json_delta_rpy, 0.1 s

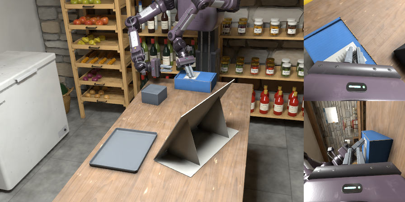R 469 -30 966, -10 99 0, 0 0 -100, 13. L 438 98 929, 36 54 -76, 83 -56 0, 10. Base. Camera 2157 848 1694, -76 -47 -45, -49 87 -6

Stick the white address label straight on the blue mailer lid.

{"right": {"position": {"x": 1.3, "y": -5.8, "z": 3.6}, "grip": 0.41}, "left": {"position": {"x": -4.6, "y": -0.7, "z": 18.8}, "grip": 0.41}}
